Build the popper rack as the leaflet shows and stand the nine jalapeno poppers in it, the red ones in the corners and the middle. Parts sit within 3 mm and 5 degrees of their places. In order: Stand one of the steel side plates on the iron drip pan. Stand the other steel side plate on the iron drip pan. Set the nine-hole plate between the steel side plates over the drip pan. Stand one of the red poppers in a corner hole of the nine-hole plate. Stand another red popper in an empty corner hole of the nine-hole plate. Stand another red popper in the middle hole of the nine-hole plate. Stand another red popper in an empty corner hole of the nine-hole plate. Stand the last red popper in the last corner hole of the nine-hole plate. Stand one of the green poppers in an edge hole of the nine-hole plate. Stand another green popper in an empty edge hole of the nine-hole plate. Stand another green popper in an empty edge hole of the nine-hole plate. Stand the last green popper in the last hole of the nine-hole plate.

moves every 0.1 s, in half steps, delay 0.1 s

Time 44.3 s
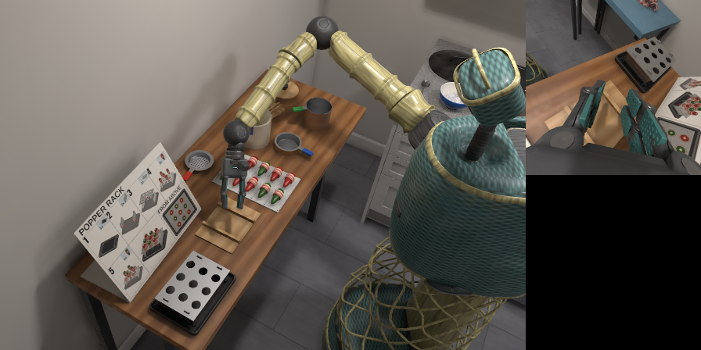C547 R499832528497570428401487492038e571746651

R540502596487524495500e601530589
R540502596487526495500e607534584
R542502597488526497500e613538579
R542504597489526496500e616544571
R541504594488526494500
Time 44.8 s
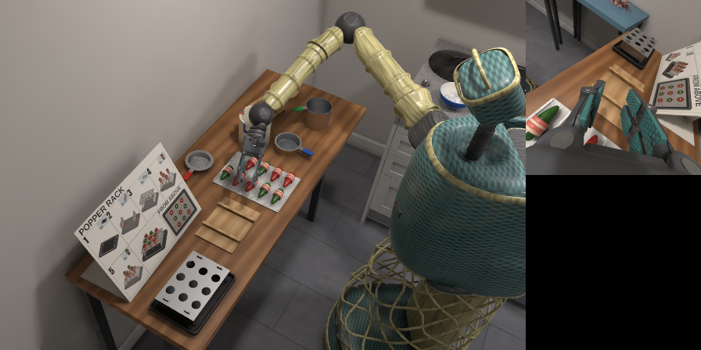C547 R511832555480560423402491518038e600754675

R538516588487526495500
R532528580487528495500
R522544554489524496500
R510554526490520498500
R503546507495514498500
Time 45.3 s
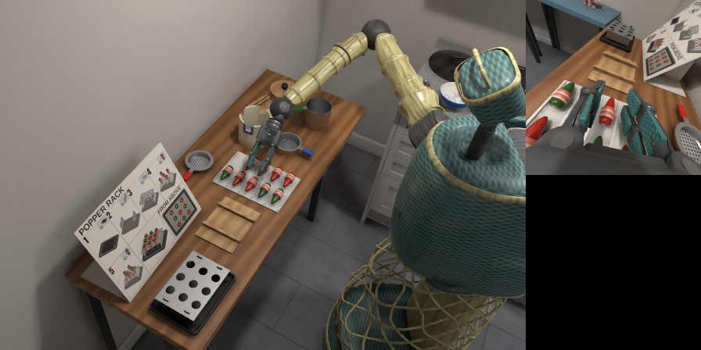C547 R519840575463552423409498542038e629768688

R500528500497508499500
R501512497
hold
hold
hold
hold
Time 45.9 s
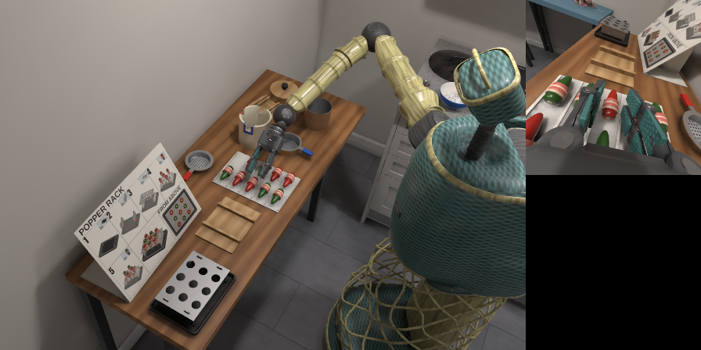C547 R519846576459550424412500547038e630771689

hold
R499498498
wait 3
R495506494500502500500
R490514489499504498500
R491526491
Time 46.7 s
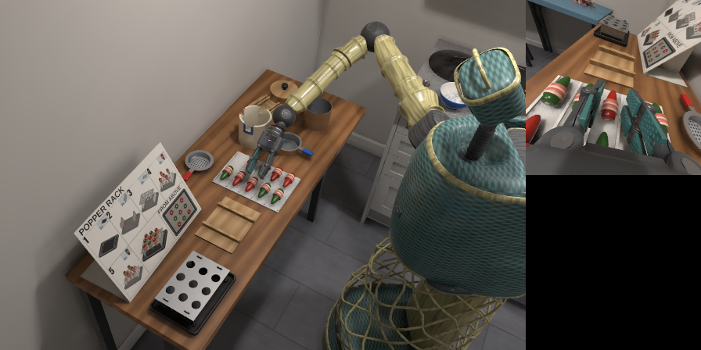C547 R518847574458550424412500548038e627770688

R498532496500502500500
R502528499
R502520499
R500510500
hold
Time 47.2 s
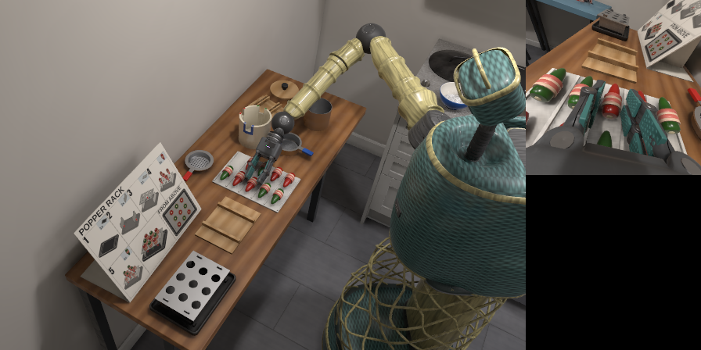C547 R518853574458550424413501549038e625772688

hold
R501500497500500500492
R501500497
hold
R500498500
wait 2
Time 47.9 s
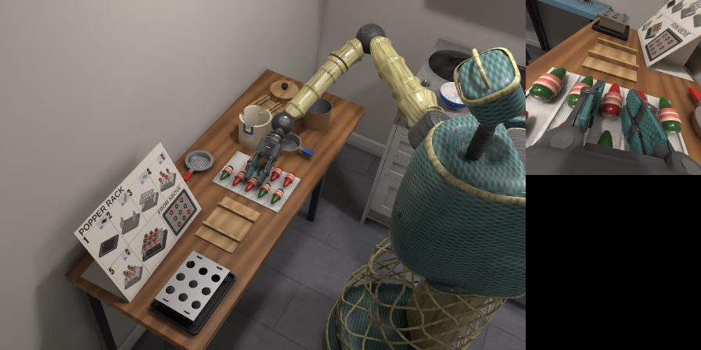C547 R518853574458550424413501549038e625772688

hold
hold
hold
R499500498500500500497
hold
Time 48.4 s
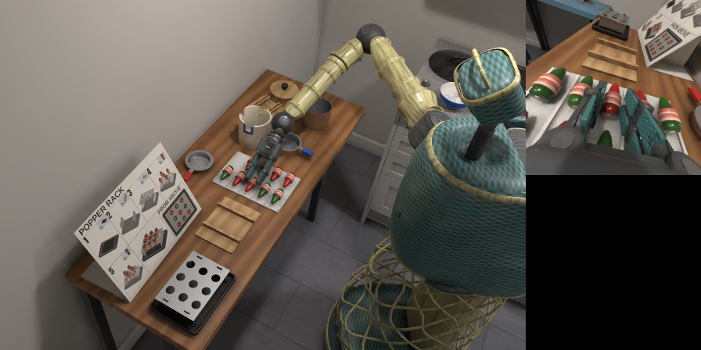C547 R518853574458550424413501549032e625773688

hold
R499486498505496502500
R499468498511492504500e499474498
R497448490518486505500e493466495
R494434483526482508500e484452490
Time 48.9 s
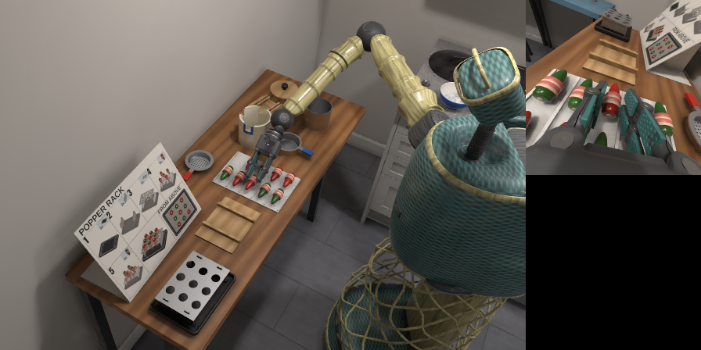C547 R518849574460553425411497545031e625770687

R487432473530480508500e464432480
R483440464530478508500e443406465
R477452451530478508500e425392450
R471464441530478508500e414394437
R468474429531478509500e404394420
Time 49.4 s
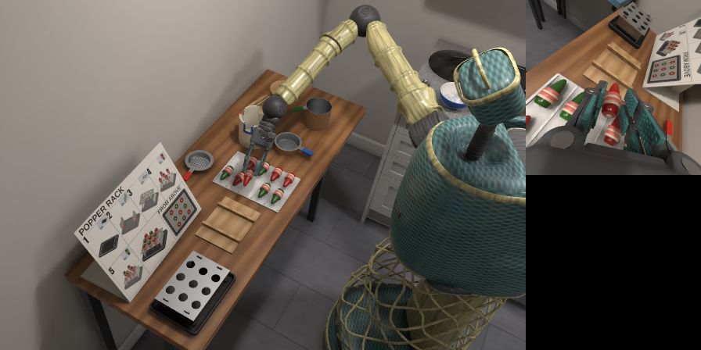C547 R512832563470572437404478520031e608743676

R464484422531478509500e399402406
R463486418530478508500e400408393
R463486418530480508500e410412388
R463486418531480509500e418422384
R464486415529478510500e424430379
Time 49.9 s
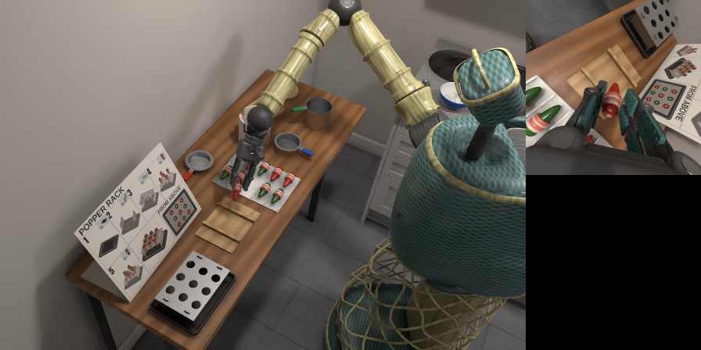C547 R503829544475585453405470495031e587723654

R465490417529478508500e434440377
R465490417530478508500e440448376
R464488420531478509500e446456375
R464490420529478510500e453462374
R465492417529480510500e457472374
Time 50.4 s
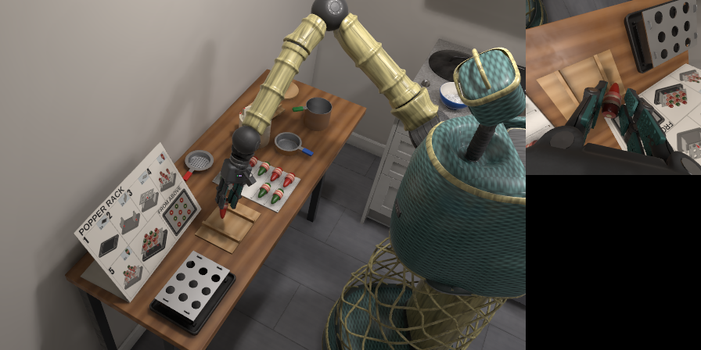C547 R492826521476593474412468466031e568707620

R465492417529480510500
R467490418530478508500
R467490418530478508500e472490378
R465492419529478510500e476498381
R465494419529478510500e482502380
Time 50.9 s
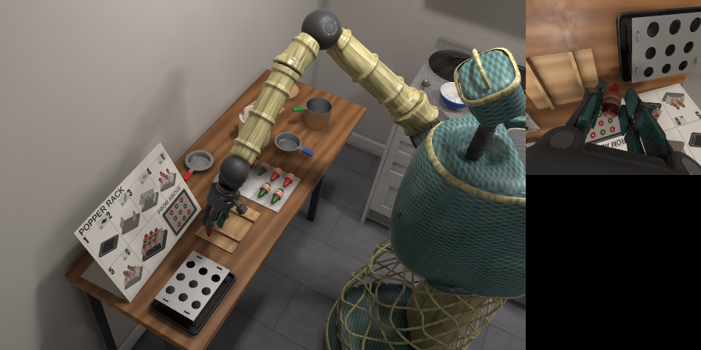C547 R481824496471596498426476438031e556702579

R466494421529480510500e487506380
R469494422529480510500e490510383
R472502427529478510500e493516388
R475512439529478508500e494522396
R483526459526482508500e495524420
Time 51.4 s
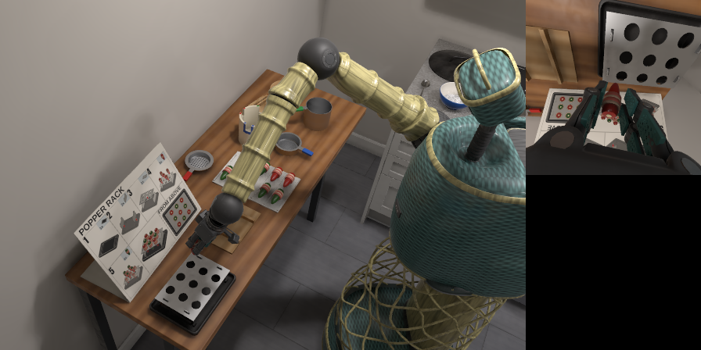C547 R473824477463592516440490421031e553705553

R493536481521486507500e490526452
R499532494514490506500e491520473
R502522499506494504500
R503510501503496501500
hold
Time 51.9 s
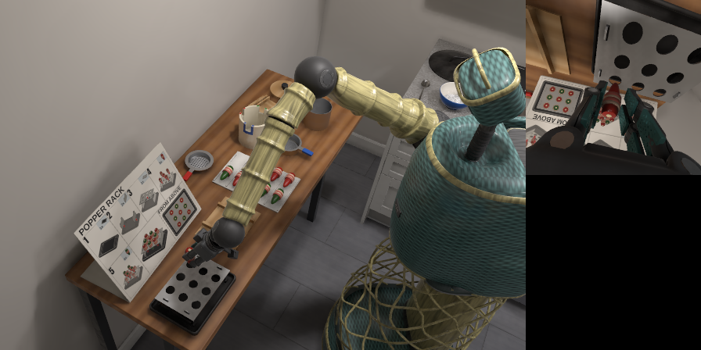C547 R472831473457587525449500414031e551711540

R500500500
hold
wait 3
R501500502
hold
hold
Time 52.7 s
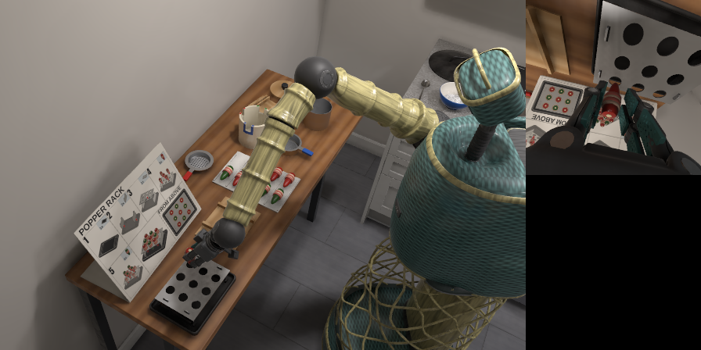C547 R472832473457587525449500414031e551711540

hold
R502512499503500501500
R502526499
R499536498
R498538501e489524490
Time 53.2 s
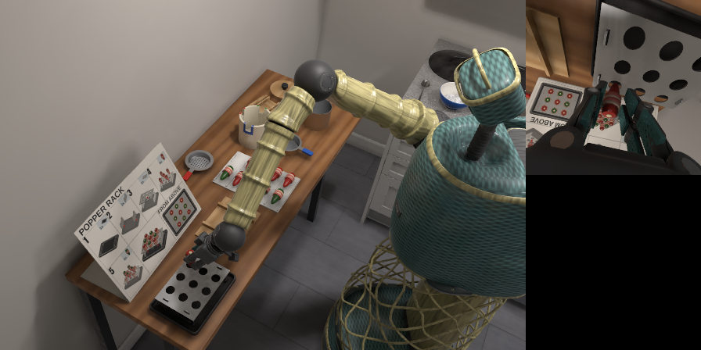C547 R472836473457586526449501414031e551712538

R501532502e488522494
R502520499500500500506
R502508499
hold
hold
